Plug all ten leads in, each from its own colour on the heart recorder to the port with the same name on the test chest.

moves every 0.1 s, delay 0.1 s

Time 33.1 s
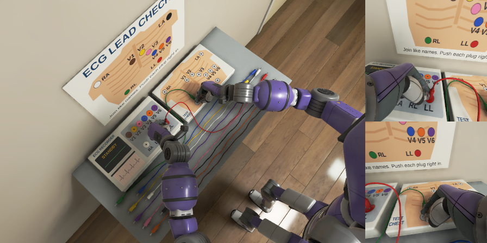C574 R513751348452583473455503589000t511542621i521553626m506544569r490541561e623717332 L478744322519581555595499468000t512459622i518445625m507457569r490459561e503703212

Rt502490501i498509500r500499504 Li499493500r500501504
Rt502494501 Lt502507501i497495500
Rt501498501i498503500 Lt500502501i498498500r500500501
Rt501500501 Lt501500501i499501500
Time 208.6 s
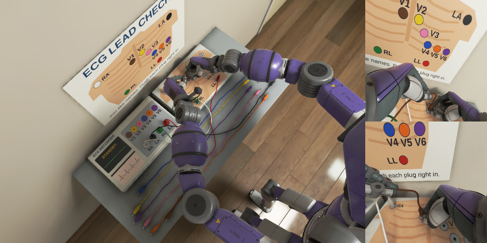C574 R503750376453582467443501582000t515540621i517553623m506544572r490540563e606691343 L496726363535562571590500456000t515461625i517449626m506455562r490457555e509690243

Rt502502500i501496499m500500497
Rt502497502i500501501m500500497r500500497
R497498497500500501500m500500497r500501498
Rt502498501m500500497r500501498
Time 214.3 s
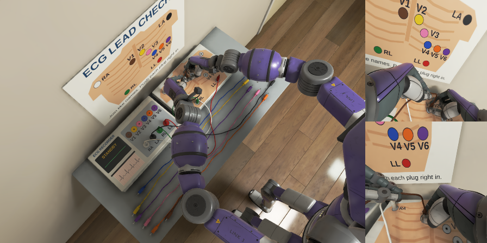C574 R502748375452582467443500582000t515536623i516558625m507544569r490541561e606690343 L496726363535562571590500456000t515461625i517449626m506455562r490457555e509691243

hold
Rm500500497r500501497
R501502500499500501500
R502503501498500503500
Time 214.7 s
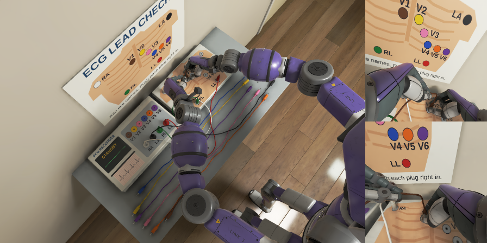C574 R502748375452581467443500582000t516536624i516559625m507544565r490542557e606690343 L496726363535562571590500456000t515461625i517449626m506455562r490457555e509691243

R502504501497500504500m500501498r500501499
R501505501t500514495i502486495
Rt501517494i503484494
R501505500t500520492i503481492
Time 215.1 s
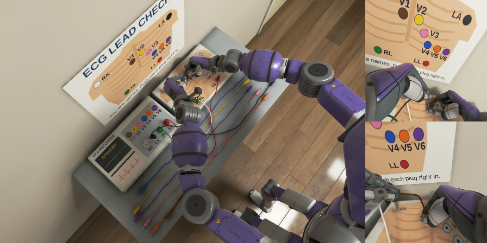C574 R502748375449578465443500582000t516536624i516558625m507545563r490543556e607692343 L496726363535562571590500456000t515461625i517449626m506455562r490457555e509690243

R501506500t501523490i504479491
R501508500t501525489i504477489
R502511500t501526488i505475488
R502513500
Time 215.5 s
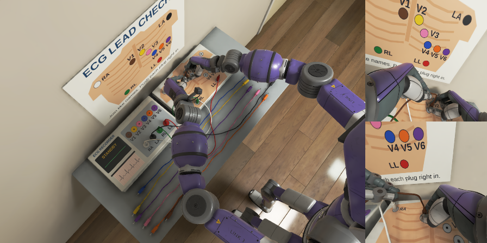C574 R502749375448578465443499582000t518537623i517558625m507545563r490543556e606692343 L496726363535562571590500456000t515461625i517449626m506455562r490457555e509691243

R502514499500500499500
R502515499
hold
hold
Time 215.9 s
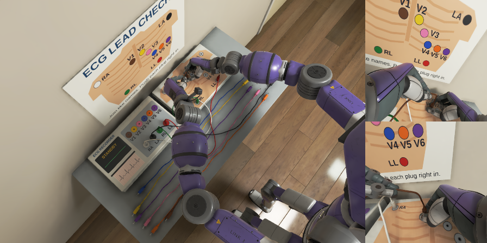C574 R502750375448578465443499582000t520538623i516558624m507545563r490543556e606693342 L496726363535562571590500456000t515461625i517449626m506455562r490457555e509691243

hold
hold
R502510500
R503512500
R503513499
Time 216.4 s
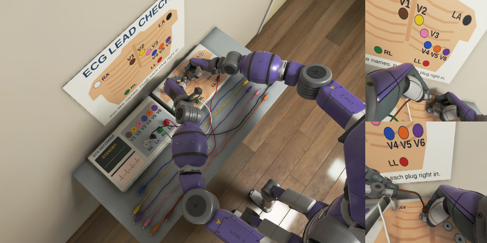C574 R502750375448578465443499582000t520538623i516558624m507545563r490543556e606693342 L496726363535561571590500456000t515461625i517449626m506455562r490457555e509691243

R502514499
hold
hold
Rt497523489
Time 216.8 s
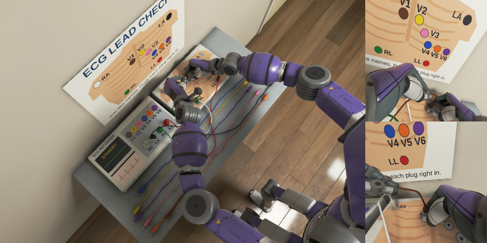C574 R501752375448578465443499582000t521539623i516556624m507545563r490543556e605694341 L496726363535561571590500456000t515461625i517449626m506455562r490457555e509691243

hold
Rt498517493i503482492
R502503501t499505498i501494498
R501498501t500499500i500501500
R501498501t500498500i500501500
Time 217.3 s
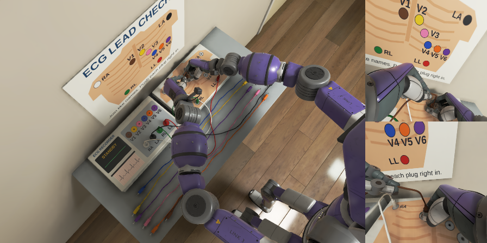C574 R501752374448578465443499582000t521540622i516556624m507545563r490543556e605694341 L496726363535561571590500456000t515461625i517449626m506455562r490457555e509691243

R501498501
R502496502
R504493503
R506490504
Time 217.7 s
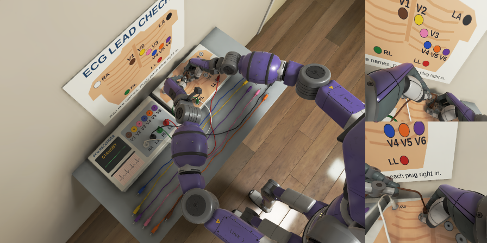C574 R501751375449578465443500582001t522536623i516558624m507545563r490543556e606693342 L496726363535561571590500456000t515461625i517449626m506455562r490457555e509690243

R507489505t499504499
R506490504
R504494502t500505499
Ri500499500
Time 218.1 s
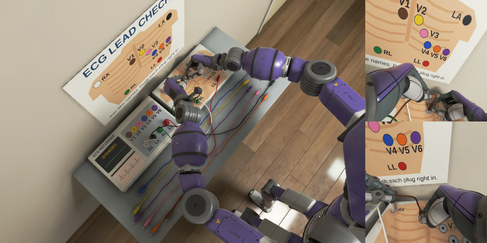C574 R504746377449578465443500582000t521537623i516558624m507545563r490543556e609691344 L496726363535562571590500456000t515461625i517449626m506455562r490457555e509690243

Rt499497500i500500501m500500502r500499502
Rt497494502i500502501m500498506r500498506
Rt495494502i499503501m500499504r500497507
R500500500t496496501i499503500m499499507r500498506
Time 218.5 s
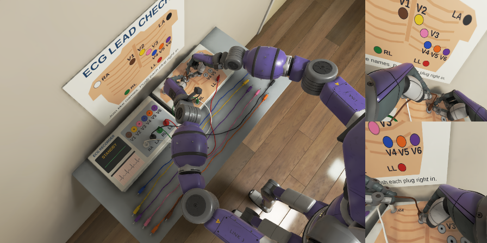C574 R504746377449578465443500582000t520537623i516558625m507545565r490542558e610691344 L496726363535562571590500456000t515461625i517449626m506455562r490457555e509690243

Rt497498500i499502500r500499504
Rm499500505r500500503
Rm500500502
Rm500500502
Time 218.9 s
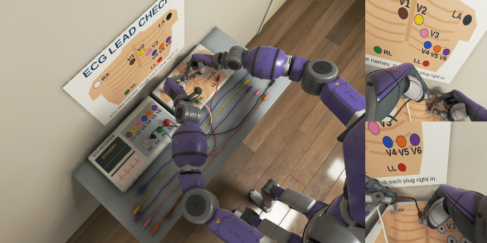C574 R504746377449578465443500582005t515533624i515561625m506543572r490540565e610691344 L496726363535562571590500456000t515461625i517449626m506455562r490457555e509690243

Rm500500502
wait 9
R498498498501500499500
R497496497501500498500
R495494496502500497500
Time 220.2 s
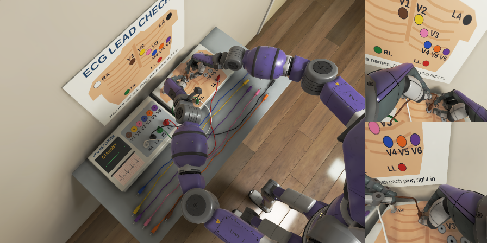C574 R504745377449579465443500582005t515533624i515561625m506543574r490540566e609690344 L496726363535562571590500456000t515461625i517449626m506455562r490457555e509691243

R494494495502500497500
R495498496501500498500
R497501498501500499500
hold
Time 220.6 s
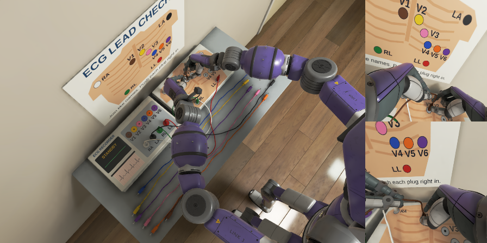C574 R502743375452581467443500582005t515533624i515561625m506543574r490540566e607688344 L496726363535562571590500456000t515461625i517449626m506455562r490457555e509690243

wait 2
Rt500501500i500499500
Rt500503501i501496501
hold
Rt500504500i501495500
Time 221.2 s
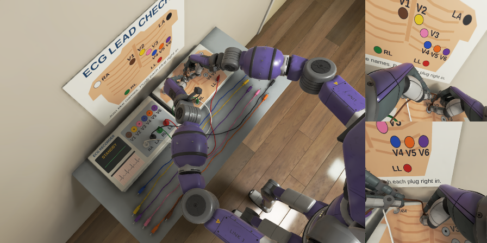C574 R502744375453582467443500582002t515534624i516560626m506543574r490540566e607688344 L496726363535562571590500456000t515461625i517449626m506455562r490457555e509691243

Rt499505500i500493500
Rt499505500i500494500
Rt500501499i500497499
Rt501506498i501493497m500500499r500500499
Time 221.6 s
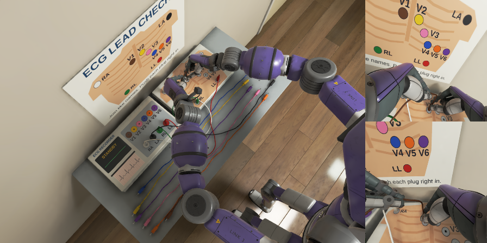C574 R502744375452582467443500582000t515537625i516555627m506543574r490540566e607688344 L496726363535562571590500456000t515461625i517449626m506455562r490457555e509691243

Rt502511496i502491496m500500497r500500497
Rt501516495i502487495
Rm500500497r500500497
Rt501517495i502487495m500500497r500500497
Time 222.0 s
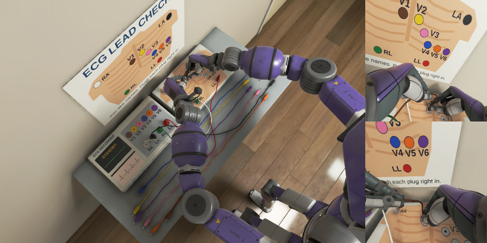C574 R502744375452582467443500582000t515535625i517551625m506544572r490540563e607688344 L496726363535562571590500456000t515461625i517449626m506455562r490457555e509691243

Rt501518495m500500497
Rm500500497r500500497
hold
Rm500500497r500501497
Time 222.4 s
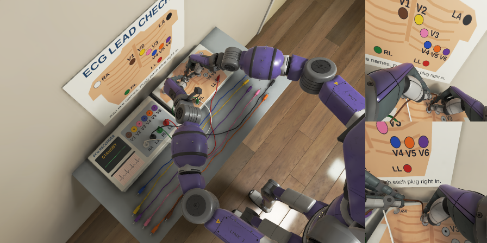C574 R502744375452582467443500582000t515537625i516554626m506544568r490540560e607688344 L496726363535562571590500456000t515461625i517449626m506455562r490457555e509691243

hold
R500503500m500500497r500501498
R500505500
R501508500m500501498r500501499
R501511500
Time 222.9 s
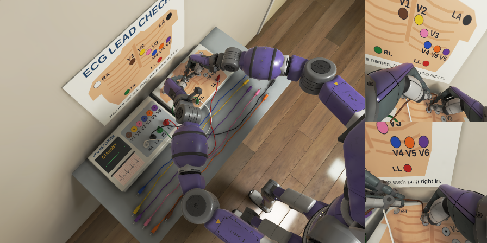C574 R502744375452581467443499582000t515538625i516554626m506544564r490541557e607688344 L496726363535562571590500456000t515461625i517449626m506455562r490457555e509690243

R501513500e496502498
R501516499
R501517499
R501518498
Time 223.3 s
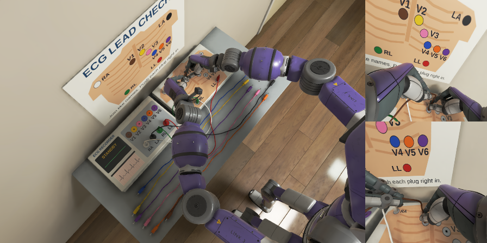C574 R501745375451581468443498582000t517537625i516554626m506545563r490542556e606688344 L496726363535561571590500456000t515461625i517449626m506455562r490457555e509690243

hold
hold
R503517499
hold
R503516499
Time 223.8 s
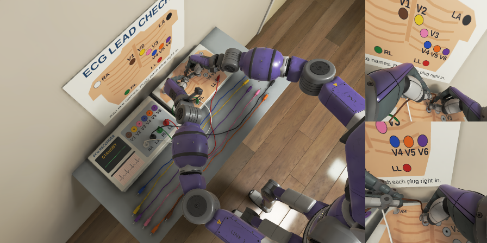C574 R501745375450581468443498582000t517537625i516553626m506545563r490542556e606689344 L496726362535561571590500456000t515461625i517449626m506455562r490457555e509690243

R502512499
hold
R502512499
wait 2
R501505499t499515495i502487495r500501500 Lt502481493i503517493m500500501r500500501
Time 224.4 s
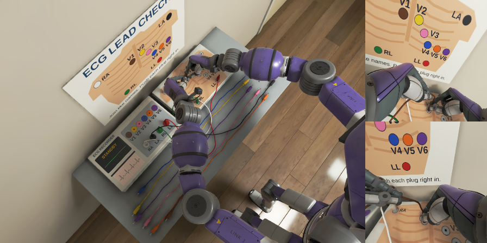C574 R502746375451581468443499582000t517537625i516553626m506545563r490542556e607689344 L496726363535562571590500456000t515461625i517449626m506455562r490457555e509690243

R500499499t499507497i501495498m500499504r500499504 Lt501491496i501506497m500501505r500502505
R500498500t498498499i499505499m500499509r500500507 Lt500503499i499493500m500501506r500502508
R501498501t499495499i499508499m500499506r500500507 L500498500t500508499i498490499m500502508r500500507
R503495503t499494499i499508499m500500503r500499505 L499495498t500509500i499490500r500501506
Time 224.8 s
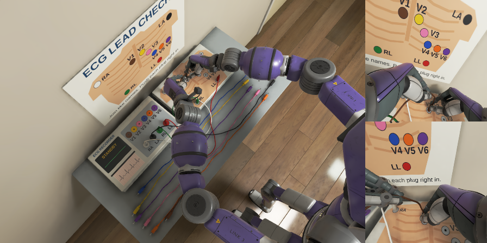C574 R502745375453582467443500582000t516537625i516555626m506544568r490542560e607688344 L496726363535562571590500456000t515461624i516447626m506456567r490459560e509690243

R507493505i499505500m500500502r500498504 L498493495m500501504
R511490507500500499500t500498500 L497491492t500502500i500498500m500500502
R513487507501500498500m500500502 L495490487498500501500m500499502
R516486505503500496500i500499500m500500502 L492491478495501504500t500499500i500501500
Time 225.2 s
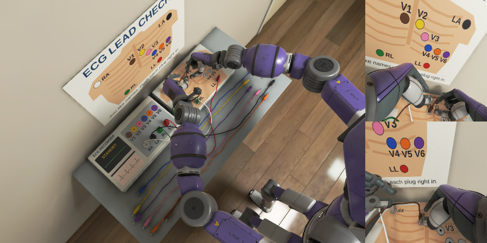C574 R505742377453582468443500582007t515531624i515562625m506543572r490540566e610687346 L495723361535562571590500456006t515469624i516437625m507457573r490460566e507689241

R519488501506500493500 L489494469491501507500e482484476
R520490498508499490500 L487497461488501509500e481480472
R520490497509499489500 L486499455485502510500
R521491496510499488500e512483506 L485501453484502511500
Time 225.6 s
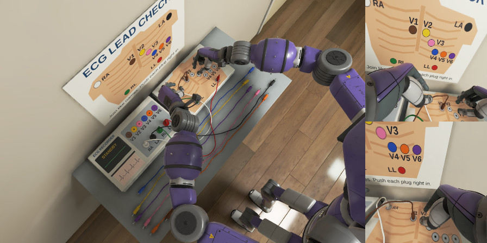C574 R513737378461589475443499582006t515531624i515562625m506543574r490540566e617681349 L490720348529572563589504455006t515468624i516438625m507456574r490460566e500683231

R521492495510499487500e510484505 L486501454484502511500
R521492496511499487500e508486504 L485501453484502511500
R520492496511499488500 L485501453484502511500
R521492496510500488500 L485501453484502511500
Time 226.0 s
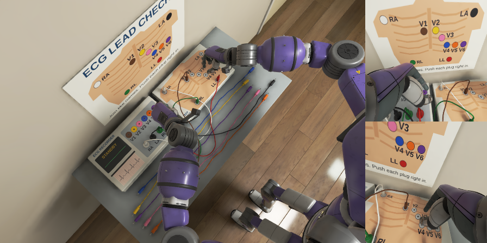C574 R523733377478597489441496581006t515531624i515562625m506543574r490540566e622675351 L483721327516589544587508452006t515468624i516438625m507456574r490460566e495676218

R520492496510500488500 L486502454484502511500e496484476
R520495496510500487500 L486503454484502511500
R520499496510499487500 L486506454484501511500
R521505495510499487500 L485511454484501511500
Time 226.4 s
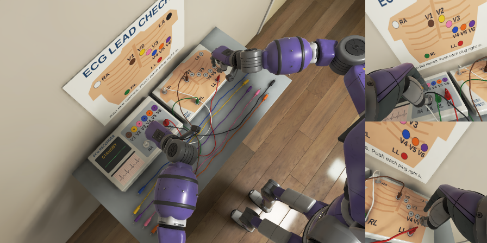C574 R533730376496600505441493580006t515531624i515562625m506543574r490540566e624670352 L477722305501598522584511448006t515468624i516438625m507456574r490460566e493670206

R521507495510499488500 L485513454484502511500
R520510495510500488500 L485515454484502511500e501497479
R520511496510500487500 L486516454484501511500e501496480
R520511496510499487500 L486515455485501511500e502499481
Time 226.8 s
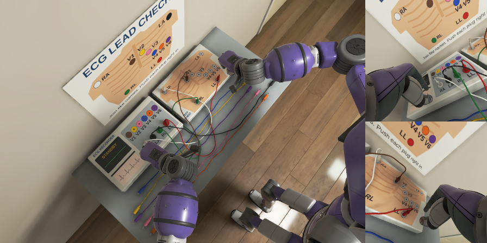C574 R543733375514597521439492579006t515531624i515562625m506543574r490540566e625670352 L469727284484599498581512443006t515468624i516438625m507456574r490460566e493669196

R521511496510499487500 L486516454484501511500e503502480
R520510496510500488500 L486515455485501511500e504503481
R520512496510500488500 L486517455485501511500e504504481
R521512496510500488500 L486518454484501511500e504503481
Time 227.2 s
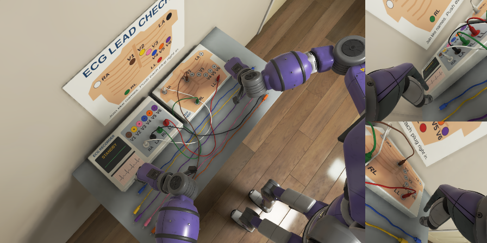C574 R553737374531588535436492577006t515531624i515562625m506543574r490540566e623671352 L463734263468592477578512439006t515468624i516438625m507456574r490460566e494669187

R521512496510500488500e493504499 L486517454484502511500
R520512496510500488500e491504498 L486517454485501512500
R519513496510500488500e490507497 L487518458485501511500
R515516497510499488500 L490519467485501511500
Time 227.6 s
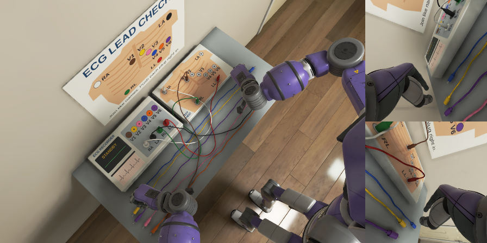C574 R562742373546575548435491575006t515531624i515562625m506543574r490540566e621673352 L456741242452577458575511435006t515468624i516438625m507456574r490460566e496671178

R509517498510499489500 L493520479486501510500
R504514499507500492500 L497516491490501507500
R501510499504500495500 L500510498494501505500
R500505500502500497500 L501505500
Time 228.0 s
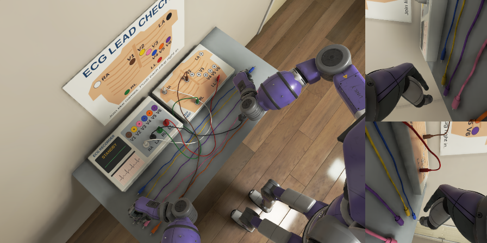C574 R567748372556560558433492573006t515531624i515562625m506543574r490540566e615678350 L452748231442560445572508431006t515468624i516438625m507456574r490460566e497675180

L501502500499500501500
hold
hold
hold
